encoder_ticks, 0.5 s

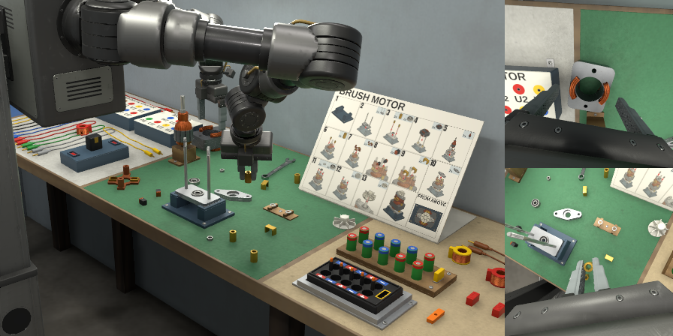R joints 87 48 -119 132 -41 -34 -71, 411 -209 1034, 29 32 -90, 74 -67 0, 15. L joints 83 13 -128 41 -56 24 -55, 660 298 966, 0 0 -100, -3 -100 0, 104. Torso joints 928. Base. Camera -480 -1361 1678, 57 72 -40, 79 -61 1
3033,2599,690,3556,1586,1659,1244,15,2994,2201,586,2514,1406,2321,1423,104,928,0,0,2048

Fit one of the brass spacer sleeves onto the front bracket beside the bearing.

3145,2474,745,3565,1534,1886,1096,11,2992,2200,585,2510,1407,2322,1423,104,929,0,0,2048
